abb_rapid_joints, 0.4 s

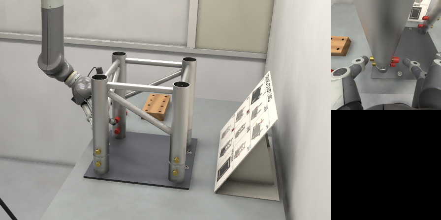R joints -48 74 -11 115 53 -61 123, 581 197 102, 79 -6 -60, -6 -100 1, 95, tips 0 -61 176, 30 125 157, 0 58 178, -30 124 157. Torso joints 980. Base. Camera 873 -1245 775, -7 91 -41, 99 9 4
MoveAbsJ [-47.8,73.6,-11.2,115.2,53.5,-60.5,122.6], vmax, fine, tool0;
g_MoveTo 94.9;
Set_thumb [0.0,-60.6,175.8];
Set_index [30.3,125.0,156.8];
Set_middle [0.0,57.6,178.0];
Set_ring [-30.3,124.3,157.4];
Set_torso [979.6];
Set_base [0.0,0.0,0.0];

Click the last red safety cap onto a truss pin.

MoveAbsJ [-50.4,68.6,-9.0,120.6,58.3,-59.7,122.9], vmax, fine, tool0;
g_MoveTo 63.8;
Set_thumb [0.0,-44.8,175.8];
Set_index [30.3,124.3,156.9];
Set_middle [0.0,38.9,178.0];
Set_ring [-30.3,124.2,157.5];
Set_torso [980.4];
